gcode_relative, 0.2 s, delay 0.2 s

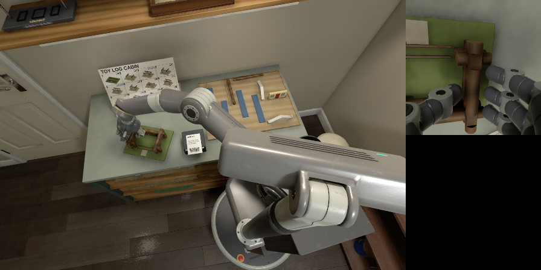R 584 570 88, 12 21 -97, 46 86 24, 27, tips 0 -26 176, 30 24 178, 0 24 178, -30 25 178. Base. Camera -70 266 1137, 45 -6 -89, -27 -96 -7

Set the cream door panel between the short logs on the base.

G91 G1 X-0.1 Y-0.6 Z15.6 A0.0 B0.0 C0.0 S27.5
